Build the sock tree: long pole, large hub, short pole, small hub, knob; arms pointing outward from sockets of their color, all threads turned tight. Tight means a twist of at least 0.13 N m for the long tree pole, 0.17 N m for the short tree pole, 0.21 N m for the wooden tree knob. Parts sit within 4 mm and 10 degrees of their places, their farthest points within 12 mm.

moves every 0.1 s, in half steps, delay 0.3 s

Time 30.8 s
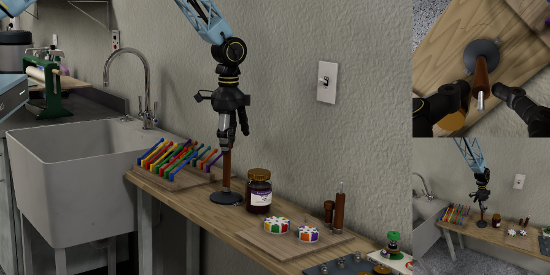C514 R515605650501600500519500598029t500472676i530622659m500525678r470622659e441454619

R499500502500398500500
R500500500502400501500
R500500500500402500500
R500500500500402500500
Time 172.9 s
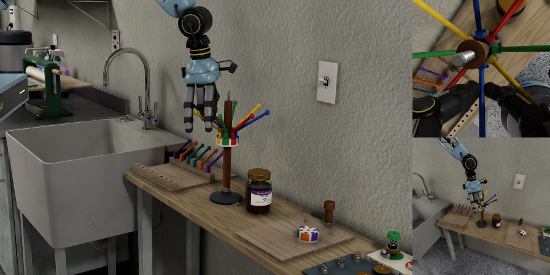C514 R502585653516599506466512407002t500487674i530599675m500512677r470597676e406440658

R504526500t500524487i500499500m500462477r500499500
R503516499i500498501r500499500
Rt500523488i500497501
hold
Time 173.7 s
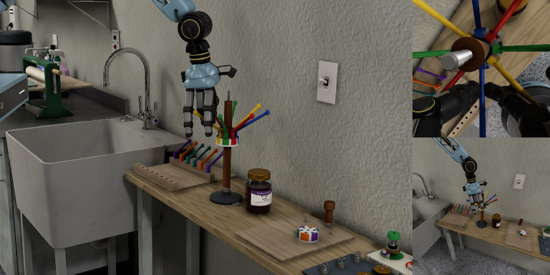C514 R502588653516599506466512407001t500488674i530594676m500512677r470594676e407442659

Rm500501500
R503502499t500499500
R503498499m500500499
R499486497t500499500
R497472497
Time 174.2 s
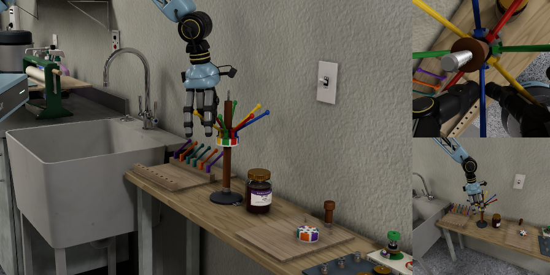C514 R502588653516599506466512407005t500486674i530596676m500514678r470594676e407442659

R495460496
R493460497e477482500
R494476498t500498500i500514492m500501500r500514493e484490503
Rt500497501i500521488m500502501r500517491
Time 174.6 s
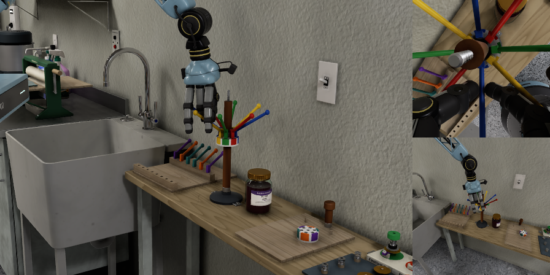C514 R502584652516599507466512407006t500485675i530596676m500515677r470594676e406440658

R500500500t500497501i500522486r500517490
Rt500497501i500514490r500516489
Rr500514490
Ri500505496r500511492
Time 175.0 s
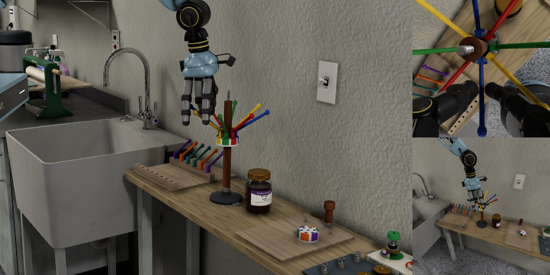C514 R501580652516599507466512407009t500483675i530611668m500516677r470607670e402438658

R504494491500494500500t500496500i500505496m500504500r500506495
R510482478499484502500t500492500i500505496m500508500
R519466460499466502500t500489500i500505495m500511500
R529452440499448502500t500488500m500512500r500502498
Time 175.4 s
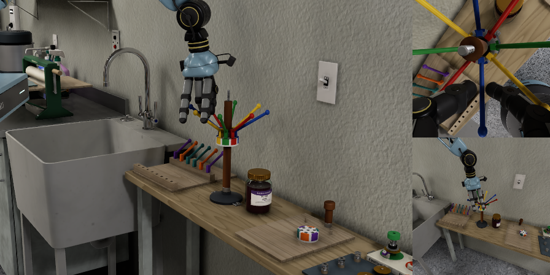C514 R501580652516599507466512407012t500481675i530618663m500516678r470623658e402438658

R536450428499436504500t500488500i500504496m500512500
R543464426499430504500t500488500m500512500r500503497
R550478429499428504500t500487500m500512500
R556496431497424503500t500488500m500511500e563524447
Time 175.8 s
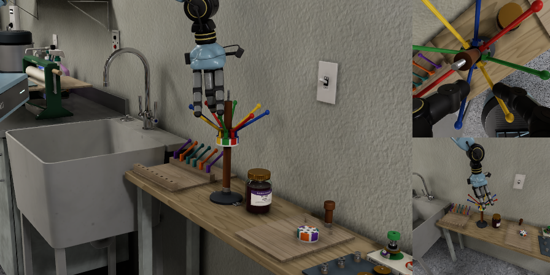C514 R505572643512599510495510401034t500471676i530620661m500528678r470622659e405434649

R557510434497420503500i500505496
R559522439497418503500
R559530439497414501500
R558536441498412499500i500501499
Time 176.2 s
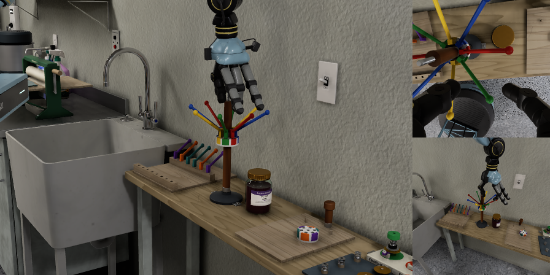C514 R516568628504599512549509413061t500457676i530621660m500541678r470622659e416435634

R557542444496410499500
R556546448496408499500e562556459
R555548450496406499500e558558460
R554550452497406497500e552556458
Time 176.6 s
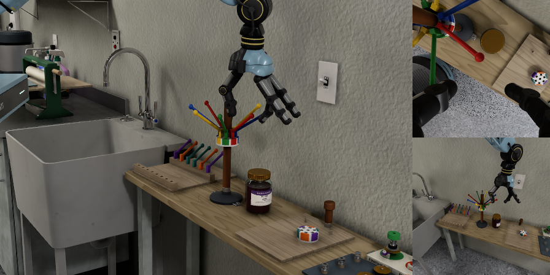C514 R529575615496599510591508460066t500454676i530625656m500544678r470622659e432445623

R552554453500408496500e547556455
R549556454500408496500
R547558454500408496500
R547560454500408496500
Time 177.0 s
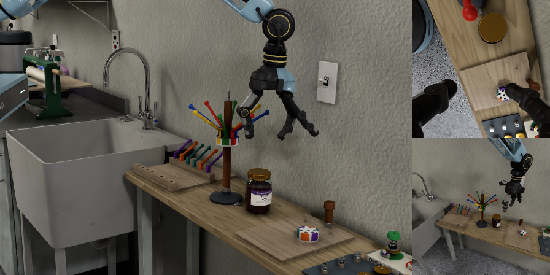C514 R540585604493600504595506529066t500454676i530625656m500544678r470622659e445457613

R547566454500410496500
R545568455501410496500
R541572458501412496500
R540576457502416494500
